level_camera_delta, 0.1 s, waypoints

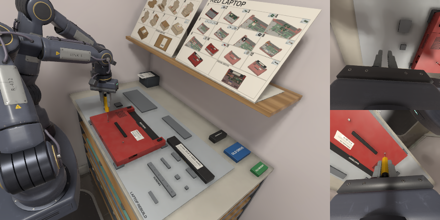R -230 469 719, 0 100 0, -100 0 9, 16. L -322 517 943, 0 100 0, 58 0 -81, 15. Base. Camera 620, 5 55 83, 100 -10 0

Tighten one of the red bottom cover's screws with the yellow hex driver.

R500499500500467500484 L501500500500500500500 B500500500
